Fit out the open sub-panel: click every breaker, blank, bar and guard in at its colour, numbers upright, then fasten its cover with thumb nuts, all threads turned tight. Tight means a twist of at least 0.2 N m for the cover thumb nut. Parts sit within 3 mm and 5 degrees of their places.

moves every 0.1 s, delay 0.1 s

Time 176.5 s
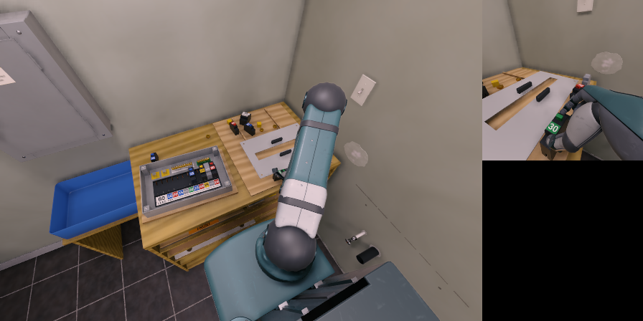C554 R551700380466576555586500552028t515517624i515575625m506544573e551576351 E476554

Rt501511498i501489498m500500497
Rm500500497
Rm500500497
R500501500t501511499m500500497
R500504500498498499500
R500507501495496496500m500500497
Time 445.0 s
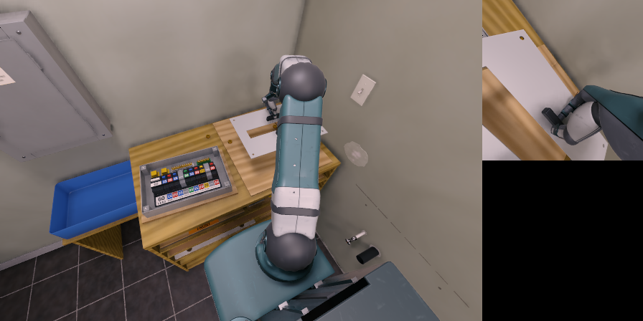C554 R536657434530593478463533587003t516534624i516558625m507545562e531559343 E476554

R439499472498504505500
R438499472498504505500
R436499472497504505500
R436499473497504505500
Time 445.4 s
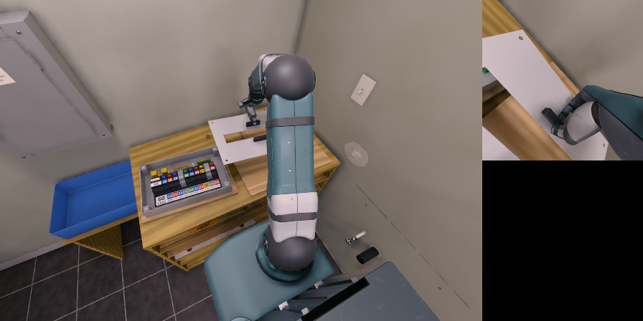C554 R511657423521594475466531589003t516534624i516558625m507545562e521552336 E476554

R436499473497504505500
R436499472497503505500
R436498472497503505500
R436499472496503504500
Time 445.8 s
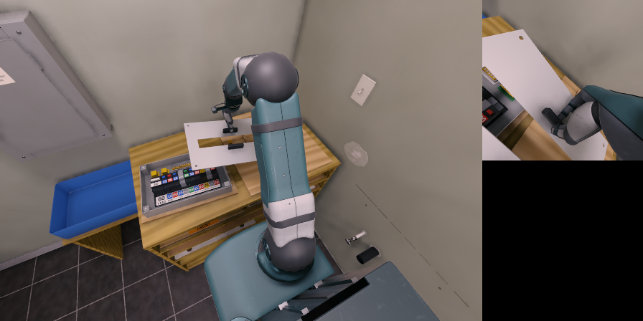C554 R485657411513595471468532589003t516534624i516558625m507545562e512549331 E476554

R436499473496503504500
R438499473496502504500
R443499475497502503500
R448499477497502503500
